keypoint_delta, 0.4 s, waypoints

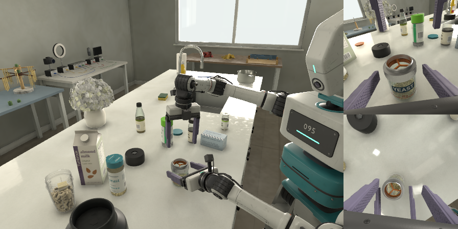R 35 511 849, -4 100 -1, 95 4 32, 105. L 31 610 793, -49 34 80, 86 0 52, 106. Base. Camera 686, -1 41 91, 100 1 0

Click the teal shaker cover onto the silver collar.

R504472576500490462467508525 L538440473489498501494498492 B500500500
